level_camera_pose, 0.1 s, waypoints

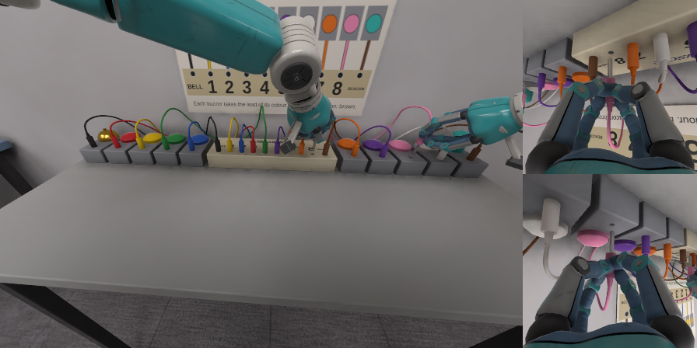R 384 178 398, -36 66 66, -86 -50 3, 4, tips 0 -2 119, 7 0 121, 0 15 121, -14 0 121. L 126 175 415, 39 74 54, -88 48 -3, 6, tips 0 4 121, 5 0 120, 0 -14 121, -15 0 121. Base. Head 0 35. Camera 278, 0 57 82, 100 0 0
R596544349464566566414450503004t500500500i500500500m500500500r500500500 L531544354539574554412548497006t500500500i500500500m500500500r500500500 B500500500 E500500

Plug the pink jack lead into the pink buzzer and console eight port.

R596546349464566566414449503000t500512492i477500483m500478486r521500486 L531545354539574554412548497000t500485489i479500484m500522485r522499486 E501500
